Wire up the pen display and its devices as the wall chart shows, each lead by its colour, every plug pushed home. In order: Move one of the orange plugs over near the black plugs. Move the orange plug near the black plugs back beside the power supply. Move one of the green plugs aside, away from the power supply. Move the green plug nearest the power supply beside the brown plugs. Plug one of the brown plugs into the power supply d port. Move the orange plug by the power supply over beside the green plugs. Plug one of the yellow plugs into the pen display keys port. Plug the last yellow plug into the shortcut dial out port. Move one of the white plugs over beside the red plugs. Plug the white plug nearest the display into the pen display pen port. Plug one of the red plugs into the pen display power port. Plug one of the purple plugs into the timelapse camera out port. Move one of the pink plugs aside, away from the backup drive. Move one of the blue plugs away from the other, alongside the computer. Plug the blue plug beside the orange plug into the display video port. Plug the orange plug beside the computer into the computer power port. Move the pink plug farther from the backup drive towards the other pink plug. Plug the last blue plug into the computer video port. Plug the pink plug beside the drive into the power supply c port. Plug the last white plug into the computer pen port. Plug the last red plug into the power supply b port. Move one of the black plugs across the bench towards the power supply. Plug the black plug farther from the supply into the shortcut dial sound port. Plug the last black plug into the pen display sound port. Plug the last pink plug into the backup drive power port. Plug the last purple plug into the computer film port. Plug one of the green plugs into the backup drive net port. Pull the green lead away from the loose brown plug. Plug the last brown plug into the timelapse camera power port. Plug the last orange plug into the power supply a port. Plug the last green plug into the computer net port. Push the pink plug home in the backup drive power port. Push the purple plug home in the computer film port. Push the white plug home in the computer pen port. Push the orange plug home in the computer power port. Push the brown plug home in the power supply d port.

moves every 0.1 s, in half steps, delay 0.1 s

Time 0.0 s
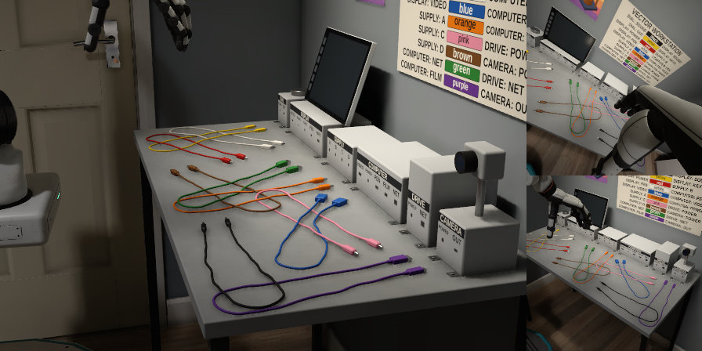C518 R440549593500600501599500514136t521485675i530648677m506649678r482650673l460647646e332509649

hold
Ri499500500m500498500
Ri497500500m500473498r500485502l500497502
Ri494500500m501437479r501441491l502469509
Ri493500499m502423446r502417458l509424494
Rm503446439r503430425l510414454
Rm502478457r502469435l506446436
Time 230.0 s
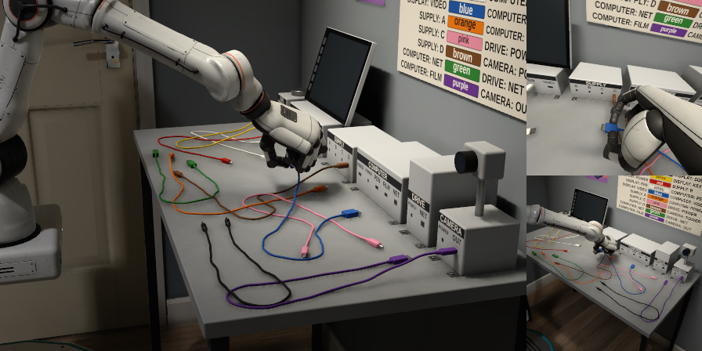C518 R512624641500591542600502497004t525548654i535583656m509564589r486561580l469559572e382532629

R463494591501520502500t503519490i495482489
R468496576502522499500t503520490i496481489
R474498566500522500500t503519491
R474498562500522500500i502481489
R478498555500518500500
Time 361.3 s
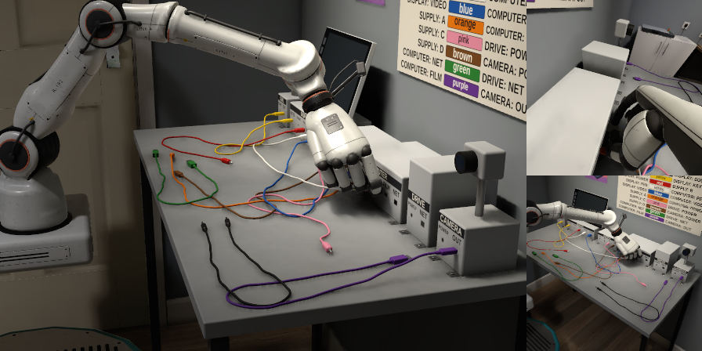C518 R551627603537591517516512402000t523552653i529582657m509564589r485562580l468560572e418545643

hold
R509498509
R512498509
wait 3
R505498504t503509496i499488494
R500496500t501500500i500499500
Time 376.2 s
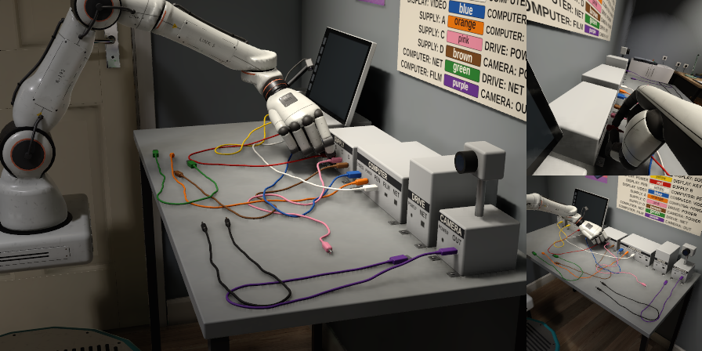C518 R536627662546588491518481403000t524553654i526580656m509564589r486562579l469560572e407539667

R508498502
R511498503
hold
R511498503t504519490
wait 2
R504498500t502510496i502490495
R499498498t501500500i500499500
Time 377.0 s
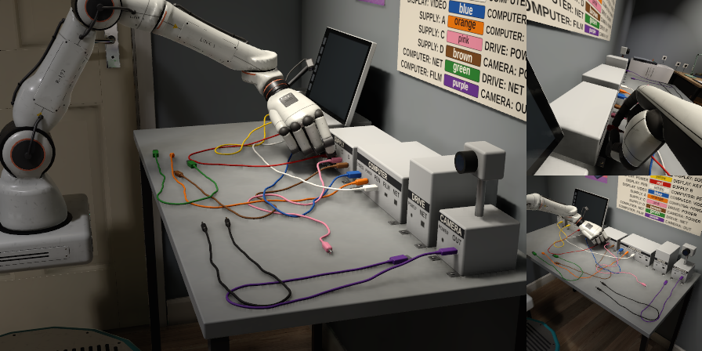C518 R536627662546588491517481403000t523553653i526581656m509564589r486562579l469560572e407539667

Rt500499500i500501500
Rt500498500i499502500
Rt501498500i500502500
Rt501497500i500503500
Rt501497500
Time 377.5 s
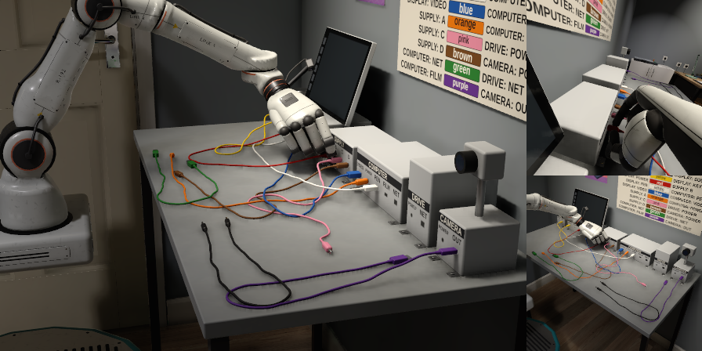C518 R536627662546588491518481404002t523550654i526583656m509564589r486562579l469560572e407539667

Rt500498500i500503500m500499503r500499502l500499502
Rm500498509r500497505l500499504
Rt500499501i499501500m500497511r500497509l501498506
Rt501499501m500499510r500499506l502497508
Rm500500507r500500503l501498505
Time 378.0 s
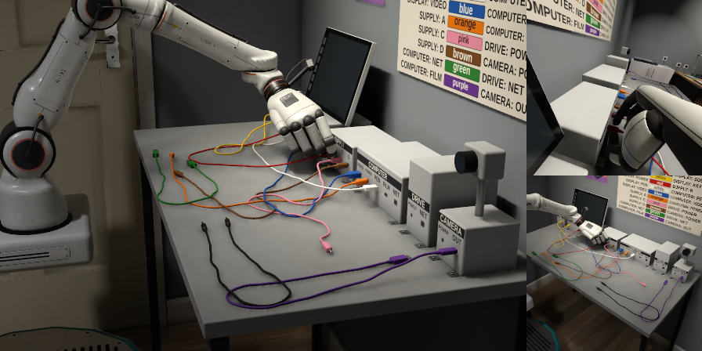C518 R536627662546588491518481404006t524547654i525586656m509561599r486559586l469558577e407539667

Rm500500503r500500503
Rm500500503l500500503
R491488496503500501500r500500503
R467458490509496504500m500501502r500500503
R442434481516490505500r500499502l501499501
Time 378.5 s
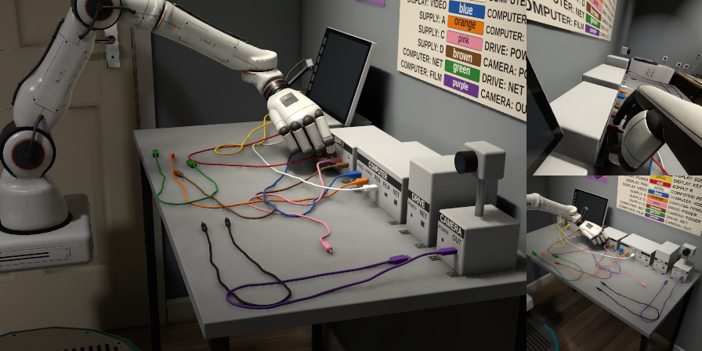C518 R535626662545589492519482403006t524547655i525587657m509561604r486559591l469556583e403536665

R425440466522484506500r500499502l501499501
R422462444523478508500
R437480421517470507500r500499501
R451486404509466504500
R464490399504466503500
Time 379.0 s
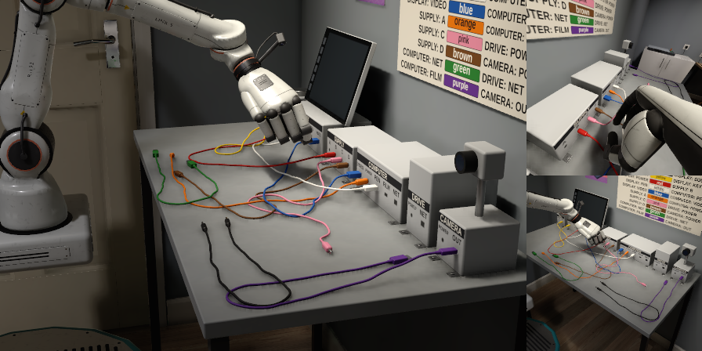C518 R517615649539590516539500408006t525547655i525587657m509562605r486557594l470555585e375527654

R472494406501468502500
R478496417498472501500
R481496431498478501500
R482496437500482500500
R485496438500482500500
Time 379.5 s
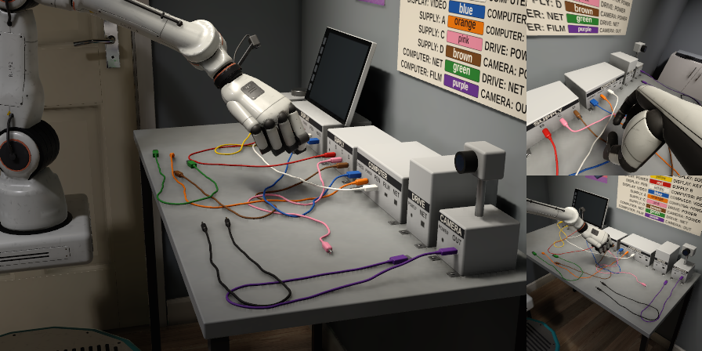C518 R511613627532591527562501422006t525547655i525587657m509562605r486557594l470555585e369527652

R484496441500480500500
R485496442500480500500
R485496442499482498500
R483498439499480498500
R482498437500478500500
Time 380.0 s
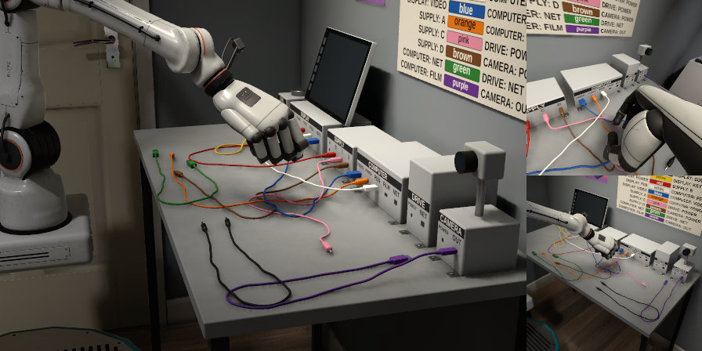C518 R507612611527590533576501435006t525547655i525587657m509562605r486557594l470555585e372527649

R483496434500478500500
R488496452499484498500
hold
hold
R499500503498500501500
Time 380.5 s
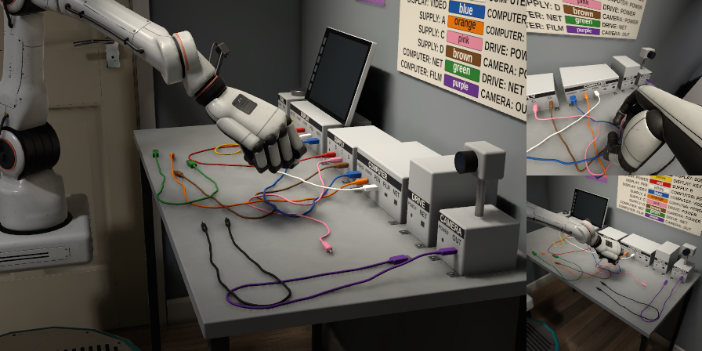C518 R504612600523590536584500446006t525547655i525587657m509562605r486557594l470555585e376528645

hold
B500502500
B500512500
B500527499
R498496505500500500500 B500541499
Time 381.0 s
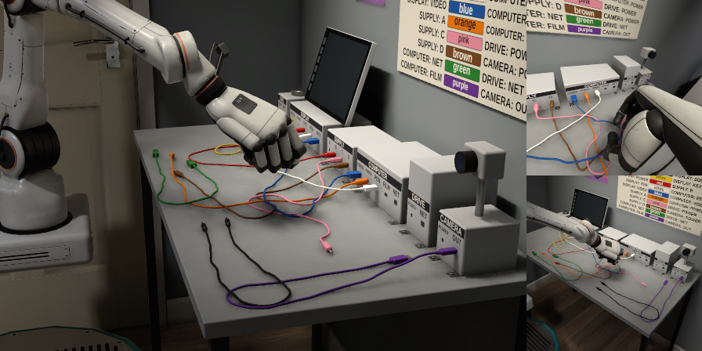C518 R503612603523591536584501446006t525547655i525587657m509562605r486557594l470555585e375528651

B501550499
B501551499
B500544499
B500533500
B500517500
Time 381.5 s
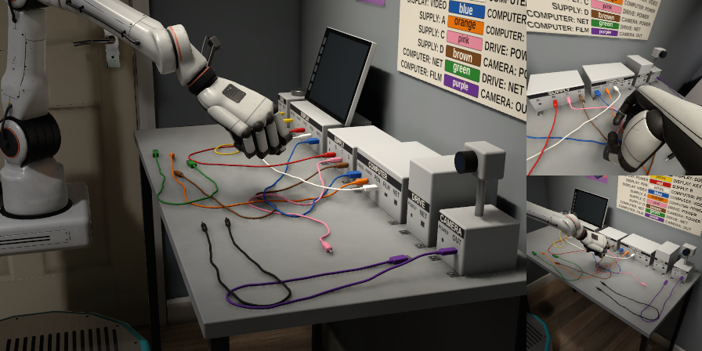C518 R497612627523591535584500445006t525547655i525587657m509562605r486557594l470555585e369528674

hold
hold
R499500498
hold
hold
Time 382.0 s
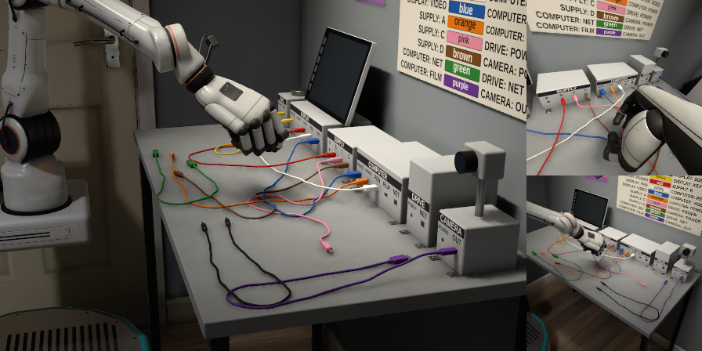C518 R496612629523591536584500445006t525547655i525587657m509562605r486557594l470555585e369528675

hold
R488506461500486500500
R478512421500472500500
R474514396502464499500
R473510394502462499500
R472510393502462499500
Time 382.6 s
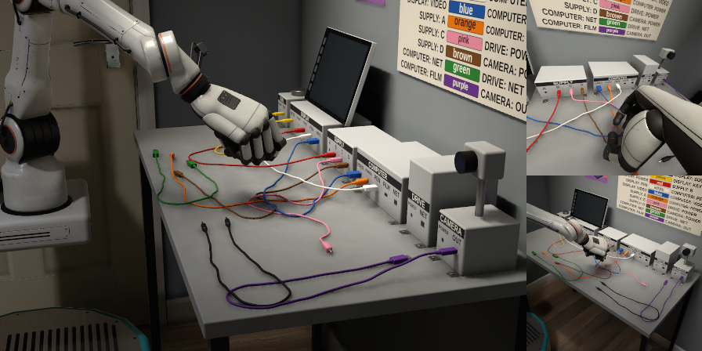C518 R492614613515591539593500464006t525547655i525587657m509562605r486557594l470555585e379532661

R472508393500464500500
R473510394500464500500
R473516399500464500500
R476522409503468501500
R479524423503472501500
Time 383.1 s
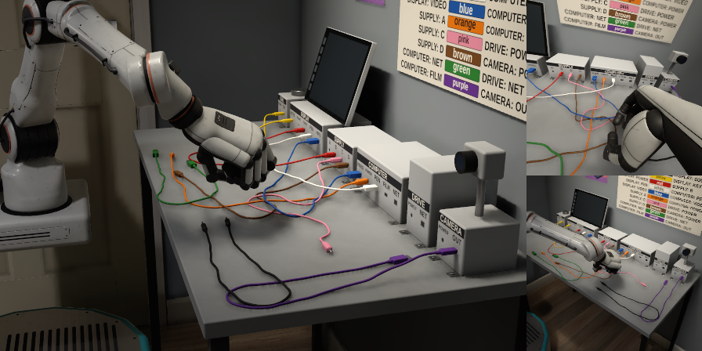C518 R484618584501591542600500499006t525547655i525587657m509562605r486557594l470555585e392550633

R485520442500478500500
R489516458500484500500
R492508477501492502500
hold
hold
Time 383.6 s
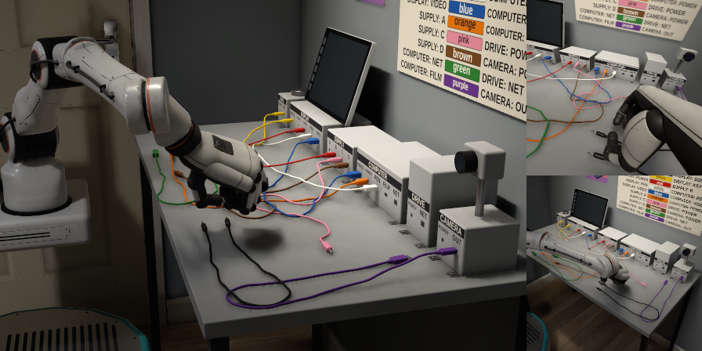C518 R481622571494590542599500514006t525547655i525587657m509562605r486557594l470555585e397564622

R499500503
hold
hold
hold
R499496503
hold
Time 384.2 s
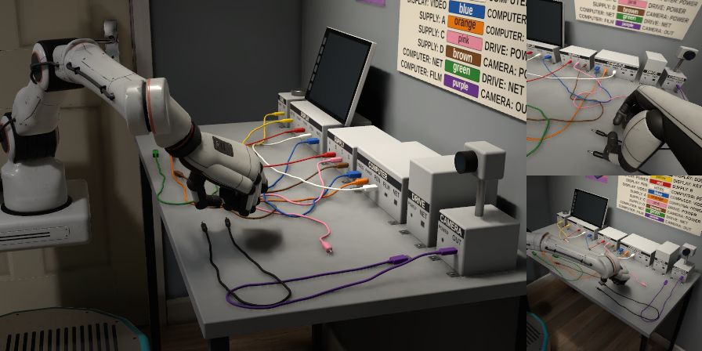C518 R481622571494590542599500514006t525547655i525587657m509562605r486557594l470555585e397564622

hold
R501500502
hold
R499504507
R498524526498506501500
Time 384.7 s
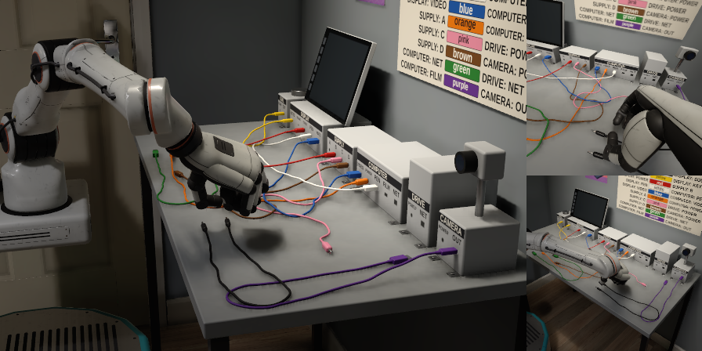C518 R481623572494590542599500514006t525547655i525587657m509562605r486557594l470555585e397563622

R499544541497512504500
R499548537497512504500
R499540519
R497528506
R497518504
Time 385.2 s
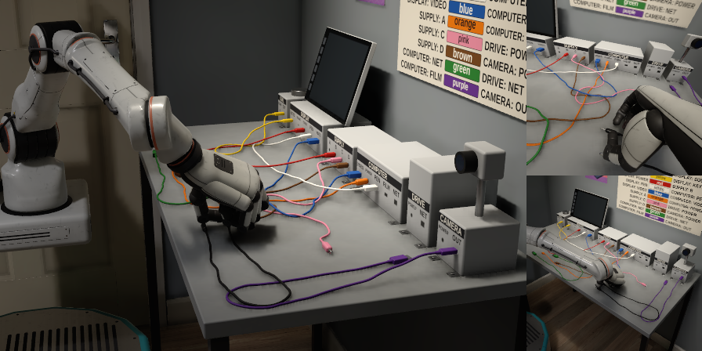C518 R481634579495591542600503507006t525547655i525587657m509562605r486557594l470555585e395556628

R498508501
hold
hold
Rt498499501
Rt498502500i500497500
Rt499504500i501495500
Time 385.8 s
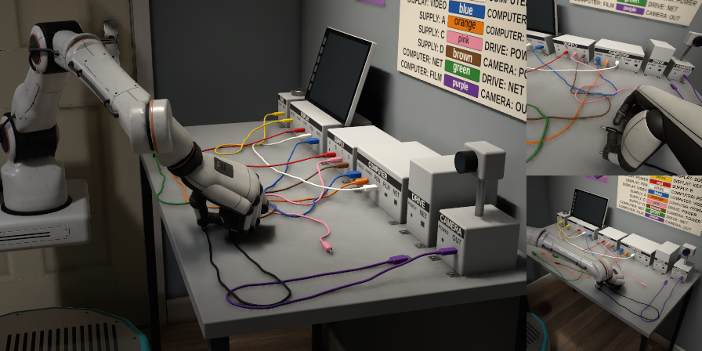C518 R481634578494591541600503507006t526547654i525587657m509562605r486557594l470555585e395556628

hold
Rt499504501i501495500
Ri500495500
Rt498504500i500495500
Rt498504500i500495500
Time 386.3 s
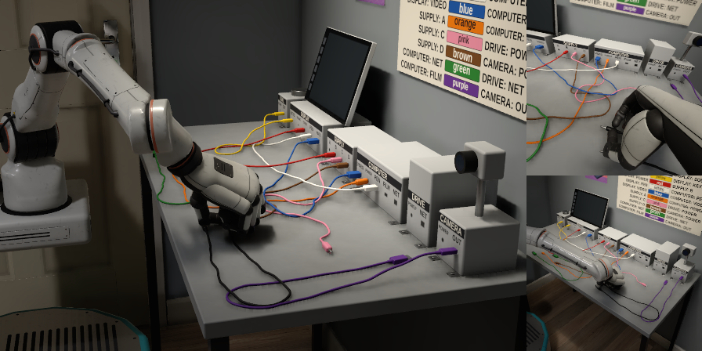C518 R481634578494591541600503507000t526551655i526579657m509562605r486557594l470555585e395556628

Rt499503498i501497498
Rt500511494i502490494m500500497r500501497l500501497
Rt501519490i504483489m500499495r500500496l501500496
Rt501521489i504482488r500500496l501501496
Rt501522489i504481488m500500495r500500496l501501496
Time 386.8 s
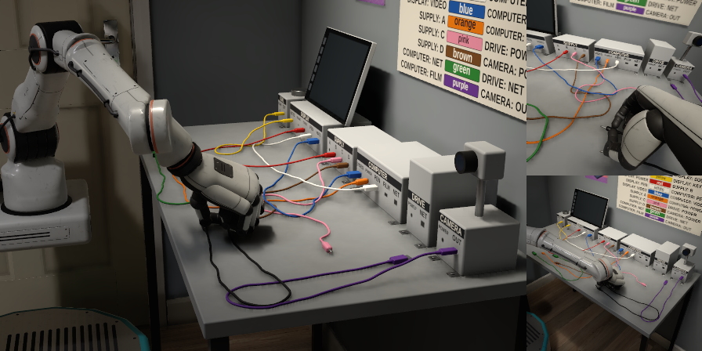C518 R481634578494591541600503507000t526552654i526577656m509561601r486557590l470556581e395556628

Rm500500495r500500496l501501496
Rr499500496
Ri504480488m500500496r499501496l500501497
R501500506m500500496r500501496l500501497
R501472522501504497500
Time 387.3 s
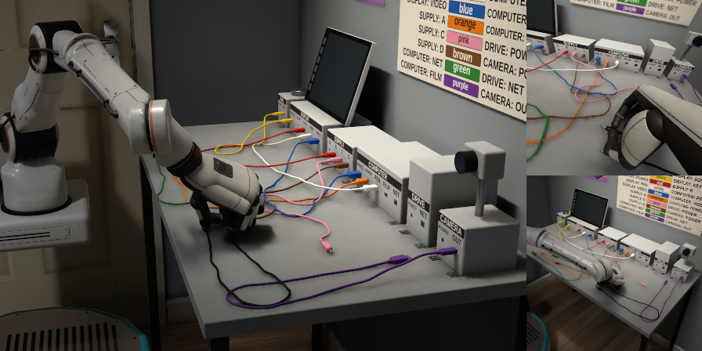C518 R481634578494591541600503507000t526552655i526577657m509561595r486558584l470557576e395556628

R501444545501508497500m500501496r500501497l500501497
R500444572499512498500
R501470595500514500500
R504488605500516500500m500502499r499502499l500501499
R509492604500514500500
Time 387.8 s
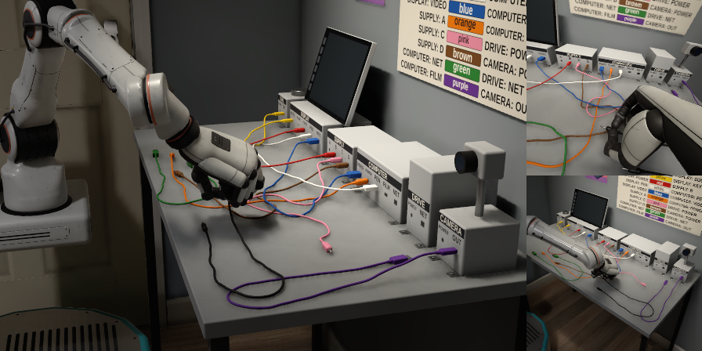C518 R482625596499591542600502497000t526552655i526578657m509563590r486559581l469559573e387540646

R514494606500514500500
R516498605500512500500r500502499
R518498604500510500500
R520500605500510500500
R520504605500508500500
